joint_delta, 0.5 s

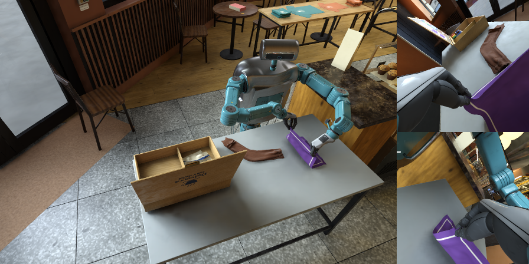R joints 106 37 -96 132 66 -40 11, 395 18 126, 25 17 -95, -4 98 17, 0, tips 15 40 125, 20 51 126, 2 48 126. L joints 99 16 -80 60 107 -68 -45, 617 19 128, 0 0 -100, -10 99 0, 0, tips 13 -40 125, 23 -47 125, 3 -51 126. Torso joints 197. Base. Camera 1232 -857 1162, -68 22 -70, 32 95 -2

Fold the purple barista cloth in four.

R523386491426543425537500t503522491i500483493m502492495 L480531502496527502458500t505477491i496513493m501507497 B500500500
